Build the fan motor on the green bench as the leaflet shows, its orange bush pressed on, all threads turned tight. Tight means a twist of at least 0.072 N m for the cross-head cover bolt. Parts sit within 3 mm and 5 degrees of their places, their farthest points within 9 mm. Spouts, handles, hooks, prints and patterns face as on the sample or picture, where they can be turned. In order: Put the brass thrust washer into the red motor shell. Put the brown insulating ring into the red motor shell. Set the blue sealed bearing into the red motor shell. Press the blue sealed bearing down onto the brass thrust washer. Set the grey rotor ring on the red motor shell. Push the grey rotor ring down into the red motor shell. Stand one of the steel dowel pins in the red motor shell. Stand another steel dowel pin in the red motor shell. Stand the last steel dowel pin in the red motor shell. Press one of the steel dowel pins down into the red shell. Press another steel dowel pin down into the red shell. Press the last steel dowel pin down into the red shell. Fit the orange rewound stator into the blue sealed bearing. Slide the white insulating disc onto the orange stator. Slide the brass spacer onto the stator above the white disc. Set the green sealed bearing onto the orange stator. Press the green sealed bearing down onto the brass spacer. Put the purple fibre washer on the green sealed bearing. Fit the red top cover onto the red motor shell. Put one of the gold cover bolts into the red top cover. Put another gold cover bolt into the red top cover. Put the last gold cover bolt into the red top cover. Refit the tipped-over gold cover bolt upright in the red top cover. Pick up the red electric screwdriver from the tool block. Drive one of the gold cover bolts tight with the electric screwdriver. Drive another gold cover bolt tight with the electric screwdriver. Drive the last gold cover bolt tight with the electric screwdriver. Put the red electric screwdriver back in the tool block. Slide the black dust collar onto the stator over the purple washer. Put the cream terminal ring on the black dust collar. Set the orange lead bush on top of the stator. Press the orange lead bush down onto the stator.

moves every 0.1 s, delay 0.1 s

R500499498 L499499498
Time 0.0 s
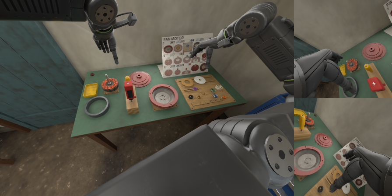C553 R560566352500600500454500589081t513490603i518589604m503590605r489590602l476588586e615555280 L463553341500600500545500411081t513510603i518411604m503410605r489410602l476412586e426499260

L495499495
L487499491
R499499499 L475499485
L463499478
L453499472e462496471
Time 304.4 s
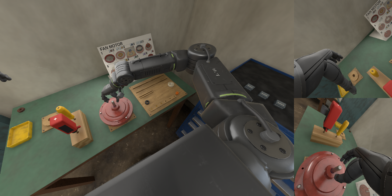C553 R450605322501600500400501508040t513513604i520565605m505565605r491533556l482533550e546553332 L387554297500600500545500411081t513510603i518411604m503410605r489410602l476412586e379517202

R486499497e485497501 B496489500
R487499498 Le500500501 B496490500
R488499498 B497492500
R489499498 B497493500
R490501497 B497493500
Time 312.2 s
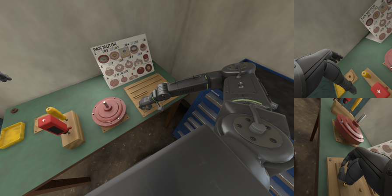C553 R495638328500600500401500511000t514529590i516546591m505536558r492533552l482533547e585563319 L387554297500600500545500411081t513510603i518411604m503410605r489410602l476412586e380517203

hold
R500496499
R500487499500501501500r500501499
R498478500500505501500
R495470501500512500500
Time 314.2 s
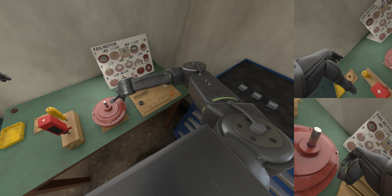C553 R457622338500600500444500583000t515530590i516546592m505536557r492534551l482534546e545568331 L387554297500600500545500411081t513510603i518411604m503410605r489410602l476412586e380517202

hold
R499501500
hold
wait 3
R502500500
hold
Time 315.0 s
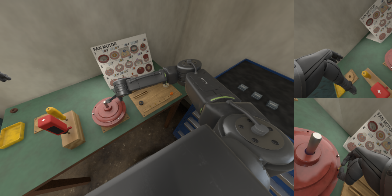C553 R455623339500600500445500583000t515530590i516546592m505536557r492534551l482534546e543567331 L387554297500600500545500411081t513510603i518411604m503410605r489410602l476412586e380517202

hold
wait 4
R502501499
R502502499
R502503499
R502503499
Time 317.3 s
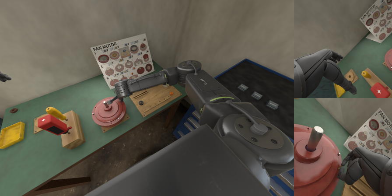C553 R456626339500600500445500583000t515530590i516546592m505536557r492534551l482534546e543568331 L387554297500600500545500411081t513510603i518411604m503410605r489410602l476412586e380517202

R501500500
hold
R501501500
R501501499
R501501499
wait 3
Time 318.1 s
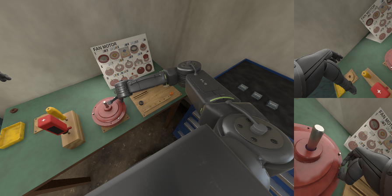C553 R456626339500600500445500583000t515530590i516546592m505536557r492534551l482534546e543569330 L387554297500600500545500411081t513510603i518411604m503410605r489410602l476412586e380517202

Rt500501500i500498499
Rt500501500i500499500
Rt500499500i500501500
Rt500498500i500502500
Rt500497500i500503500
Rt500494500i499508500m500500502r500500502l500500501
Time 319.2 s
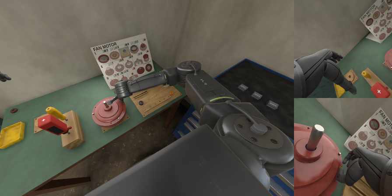C553 R456626339500600500445500583009t514524590i514555592m505536562r492533554l482534548e543569330 L387554297500600500545500411081t513510603i518411604m503410605r489410602l476412586e380517202

Rm500500501r500500501l500500501
R501496500r500500501l500500501
R501491499l501499502
R503485499
R506480499500498501500
R516482498500496501500
R530490497500493500500e534489500
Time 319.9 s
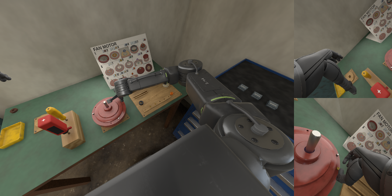C553 R458621338500600500443500582009t515524590i514555592m505536562r492533555l482533550e546566331 L387554297500600500545500411081t513510603i518411604m503410605r489410602l476412586e380517202

R545499495500491500500
R556505494500489500500
R563509493500488500500
R567511493499487500500
R567512492499487500500
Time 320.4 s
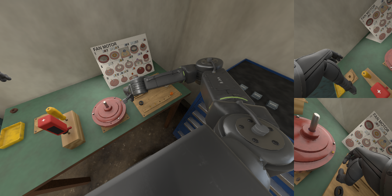C553 R476622337499600501433499574009t515524590i514555592m505536562r492533555l482533550e570564326 L387554297500600500545500411081t513510603i518411604m503410605r489410602l476412586e380517202

R564514493499488500500
R556516493500489500500
R546519494500490499500
R534520496500493499500
R522520497
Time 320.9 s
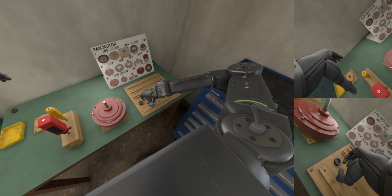C553 R499629334499600500421499562009t515524590i514555592m505536562r492533555l482533550e591561315 L387554297500600500545500411081t513510603i518411604m503410605r489410602l476412586e379517203

R512516498500498500500
hold
R502504499
hold
hold
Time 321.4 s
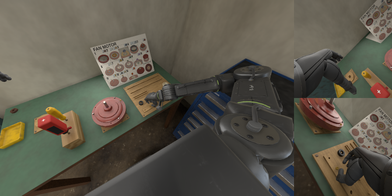C553 R504634334500600500420500560009t515524590i514555592m505536562r492533555l482533550e593562313 L387554297500600500545500411081t513510603i518411604m503410605r489410602l476412586e380517203

hold
hold
hold
R500499499e497496503
Re497496503
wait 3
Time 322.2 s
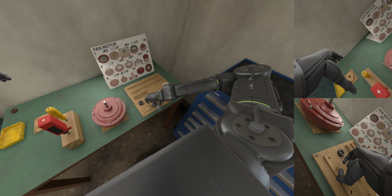C553 R504634334500600500420500560009t515524590i514555592m505536562r492533555l482533550e592561314 L387554297500600500545500411081t513510603i518411604m503410605r489410602l476412586e380517203

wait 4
R499506498
R498512497
R498514497
R499511498
R500507499
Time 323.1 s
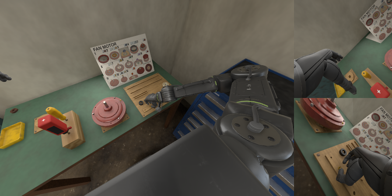C553 R503637333500600500420500560009t515524590i514555592m505536562r492533555l482533550e591563314 L387554297500600500545500411081t513510603i518411604m503410605r489410602l476412586e380517203

hold
hold
hold
Rt500502500i500497500
R501500499t500505500i501495500
Rt500504500i501495500
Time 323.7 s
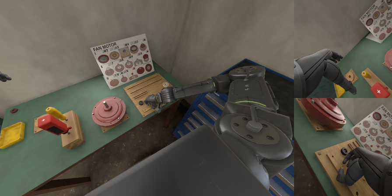C553 R503638333500600500420500560007t515525590i515553592m505536562r492533555l482533550e591563314 L387554297500600500545500411081t513510603i518411604m503410605r489410602l476412586e380517203

Rt500503500i501495500
Ri500495500
Rt500501500i500495500
Rt500502500i501495499
Rt500500499i500498498
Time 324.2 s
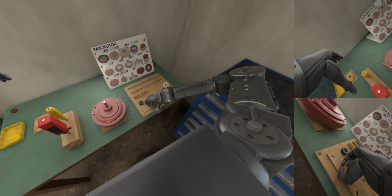C553 R503639333500600500420500560000t515529591i516546592m505536562r492533555l482533550e591563314 L387554297500600500545500411081t513510603i518411604m503410605r489410602l476412586e380517203

Rt500502498i500498498m500500498r500501498l500500498
Rt500504498i500496498m500500497r500500497
hold
Ri501497499m500500497r500500498l500500498
R501500499r500501498
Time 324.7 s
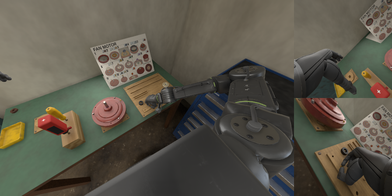C553 R503638333500600500420500560000t514529590i516545592m506536560r492533553l482533548e591563314 L387554297500600500545500411081t513510603i518411604m503410605r489410602l476412586e380517203

Rm500500498l500500498
hold
R500495499
R500486499
R500473499500501500500t501503499i500498499m500501499r500501499l500501499
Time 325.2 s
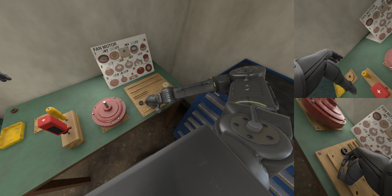C553 R503638333500600500420500560000t514529590i516545592m506536557r492534551l482533546e591563314 L387554297500600500545500411081t513510603i518411604m503410605r489410602l476412586e380517203

R501459500500502500500l500501500
R500448499500504500500
R499439499500506500500
R491437498500507500500
R479439497500507500500
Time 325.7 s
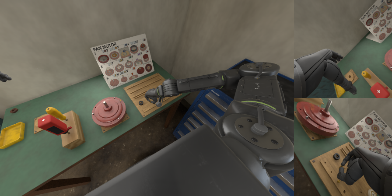C553 R502616333499600500424500565000t515529591i516545592m506537557r492535550l482534546e594556313 L387554297500600500545500411081t513510603i518411604m503410605r489410602l476412586e379517203

R463450496500507500500e465488528
R449465494500507500500e447492537
R438480493500507500500t501504498e433494541
R433491493500507500500e425496538
R431496492500507500500e420490532
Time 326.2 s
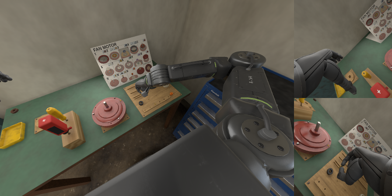C553 R485603332500600500430500571000t515529591i516546592m506537557r492535550l482534546e574553326 L387555297500600500545500411081t513510603i518411604m503410605r489410602l476412586e380517203

R431498492500507500500e416480523
R431498492501508500500e414471515
R432499492501508500500e416464506
R432499493501508501500e415463496
R432499493501507501500e421474490
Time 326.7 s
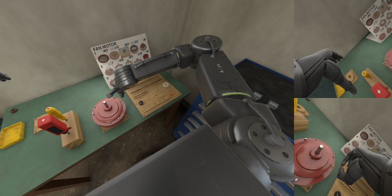C553 R456602329501600499438501579000t515529591i516546592m506537557r492535550l482534546e539541332 L387554297500600500545500411081t513510603i518411604m503410605r489410602l476412586e380517202

R432501493501507501500e424483484
R433503493500507501500e427491479
R438510494500507501500e433503477
R446520495500507501500e442514477
R459530496501506501500
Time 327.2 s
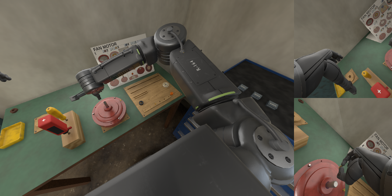C553 R429604327501600499447501585000t515529591i516546592m506537557r492535550l482534546e510538324 L387554297500600500545500411081t513510603i518411604m503410605r489410602l476412586e380517202

R473536497501505501500
R485537499
R493535500500502501500
R498529500e495528497
R500523500e499525499
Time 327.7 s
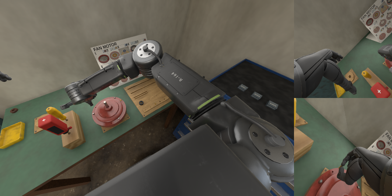C553 R419618326501600500452501588000t515529591i516546592m506537557r492535550l482534546e500549320 L387554297500600500545500411081t513510603i518411604m503410605r489410602l476412586e380517202

R501515499e501520500
Re501512500
R502503500
hold
R502500500
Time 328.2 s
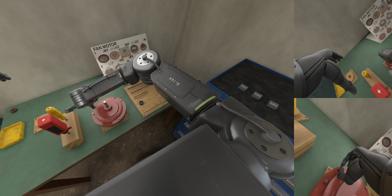C553 R419623326500600500452501588000t515529591i516546592m506537557r492535550l482534546e501554320 L387554297500600500545500411081t513510603i518411604m503410605r489410602l476412586e380517202

hold
hold
hold
R502499500
hold
hold
R502499500
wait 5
R502501499
R503503498
R503503498
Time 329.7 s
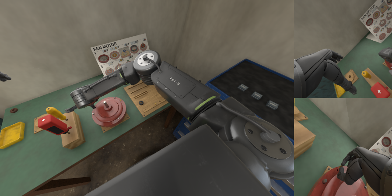C553 R419623326500600500452500588000t515529591i516546592m506537557r492535550l482534546e501554320 L387554297500600500545500411081t513510603i518411604m503410605r489410602l476412586e380517202

R503503499
hold
hold
hold
hold
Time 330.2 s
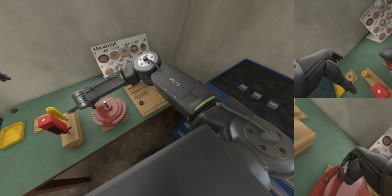C553 R420625326500600500452500588000t515529591i516546592m506537557r492535550l482534546e501555320 L387554297500600500545500411081t513510603i518411604m503410605r489410602l476412586e380517202

hold
R501500499
hold
R501501499
R501501500
R501501500
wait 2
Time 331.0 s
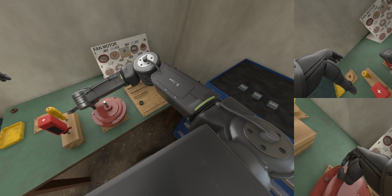C553 R419625326500600500452501588000t515529591i516546592m506537557r492535550l482534546e501555320 L387554297500600500545500411081t513510603i518411604m503410605r489410602l476412586e380517202

R501501500
hold
R501502500
hold
R501502500
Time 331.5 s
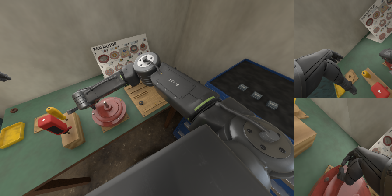C553 R419625326500600500452500588000t515529590i516546591m506537557r492535550l482534546e501555320 L387554297500600500545500411081t513510603i518411604m503410605r489410602l476412586e380517203

hold
hold
R501499500
hold
hold
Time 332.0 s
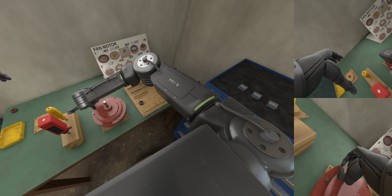C553 R419625326500600500452501588000t515529590i516546592m506537557r492535550l482534546e501555320 L387554297500600500545500411081t513510603i518411604m503410605r489410602l476412586e380517203

hold
hold
hold
hold
hold
Rt500503499i500498500
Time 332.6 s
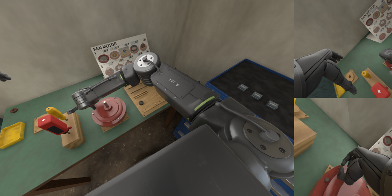C553 R419625326500600500452500588000t515529590i516546592m506537557r492535550l482534546e501555320 L387554297500600500545500411081t513510603i518411604m503410605r489410602l476412586e380517203

Rt500501500i500499500
Rt500499500i500501500
Rt500498500i500502500
Rt500497500i500503500
Rt500497500i500503500
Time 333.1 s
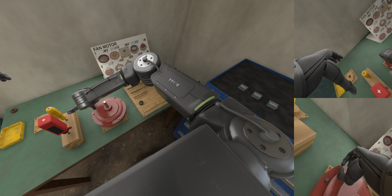C553 R419625326500600500452501588003t515527590i516547592m506537557r492535550l482534546e501555320 L387554297500600500545500411081t513510603i518411604m503410605r489410602l476412586e380517203

Rt500495500i499507500m500500501r500500501l500500501
Rt500497500m500499503r500500502
Rt500499500m500499504
Rm500500504l500500501
Rr500500502l500500501
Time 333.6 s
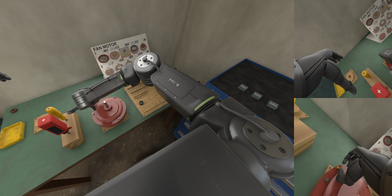C553 R419625326500600500452500588009t515524590i515554592m506536560r492535552l482534547e501555320 L387554297500600500545500411081t513510603i518411604m503410605r489410602l476412586e380517202

Rm500500502l500500501
R501498499l500500501
R502495499r500499502l501499502
R502490499
R502482500l500500501
R502473500l500500501
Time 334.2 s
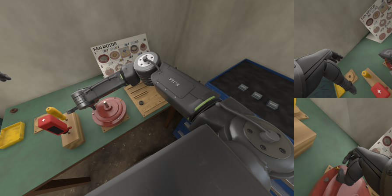C553 R419623326500600500452500588009t515524590i515554592m506536562r492534555l482533549e502554321 L387554297500600500545500411081t513510603i518411604m503410605r489410602l476412586e380517202

R502464499
R504457500e507476504
R514454501500499500500e514468507
R526455503e525459510
R543467505500498500500e539463515
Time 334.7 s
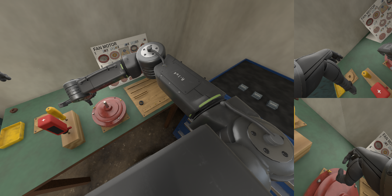C553 R422608326500600500452500588009t515524590i515554592m506536562r492534555l482533550e507543323 L387554297500600500545500411081t513510603i518411604m503410605r489410602l476412586e380517202

R556481507e547465515
R565494509500498500500e554472515
R568501509e557479513
R569505509
R569506508499499499500
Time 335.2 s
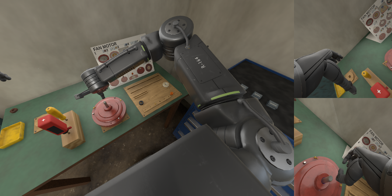C553 R447602330499600501450499586009t515524590i515554592m506536562r492534555l482533550e528532329 L387554297500600500545500411081t513510603i518411604m503410605r489410602l476412586e380517202

R569507509499499499500
R569506509
R569506509500498499500
R569507508
R569507508
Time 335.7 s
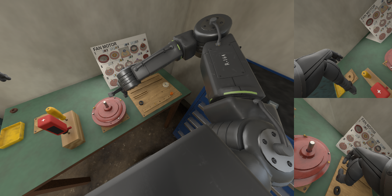C553 R472604333499600500448499586009t515524590i515554592m506536562r492534555l482533550e557534330 L387554297500600500545500411081t513510603i518411604m503410605r489410602l476412586e380517202

R569508508499499500500
R567508508499499500500
R566511508500498500500
R561521507e562529463
R553532506e552534465
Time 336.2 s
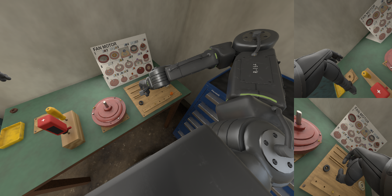C553 R499608337499600500446499584009t515524590i515554592m506536562r492534555l482533550e588542318 L387554297500600500545500411081t513510603i518411604m503410605r489410602l476412586e380517202

R540542505500499499500e533531476
R527547503
R514546501500499499500
R506541499
R502533499e494514505
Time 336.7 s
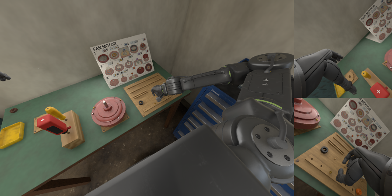C553 R513627339500600500445500583009t515524590i515554592m506536562r492534555l482533550e595552312 L387554297500600500545500411081t513510603i518411604m503410605r489410602l476412586e380516203

R501524499
R500514499
hold
hold
hold
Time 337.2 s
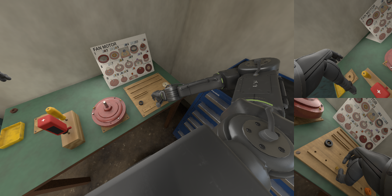C553 R513634339500600500445500583009t515524590i515554592m506536562r492534555l482533550e593555314 L387554297500600500545500411081t513510603i518411604m503410605r489410602l476412586e380517202

hold
hold
hold
R500499499
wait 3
R500500499
hold
hold
R499505498
R497511498
R497513498
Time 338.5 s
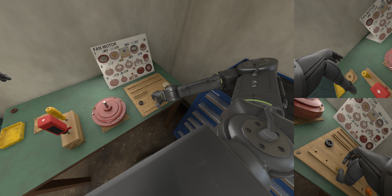C553 R512635339500600500445500583009t515524590i515554592m506536562r492534555l482533550e592556314 L387554297500600500545500411081t513510603i518411604m503410605r489410602l476412586e380517203

R498512498
hold
R501503499
R501501499
hold
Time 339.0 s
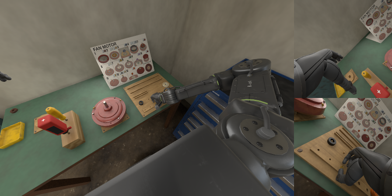C553 R512638339500600500445500583009t515524590i515554592m506536562r492534555l482533550e591558315 L387554297500600500545500411081t513510603i518411604m503410605r489410602l476412586e380517203

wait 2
Rt499505500i500495500
hold
R500499500t500504500i501495500
Ri501495500
Rt500501500i500495500
